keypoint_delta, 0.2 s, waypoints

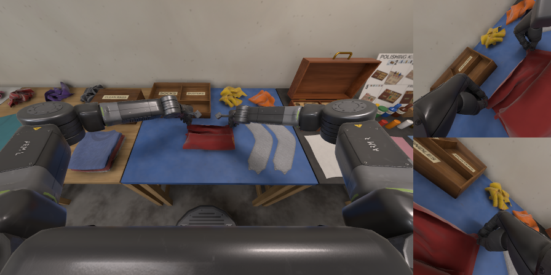R 139 608 514, 0 100 1, 1 -1 100, 0, tips 13 41 125, 21 51 126, 4 52 126, -13 47 122, -27 49 110. L -92 546 479, 0 100 0, -28 0 -96, 0, tips 14 -41 125, 20 -51 126, 3 -48 126, -13 -47 121, -28 -49 109. Base. Head 0 54. Camera 623, 0 82 58, 100 0 0

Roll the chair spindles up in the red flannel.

R501490496500501503500501503t504524490i499486494m500494497r500500500l500500500 L499498500t503478491i500513494m501506496r500500500l500500500 B500500500
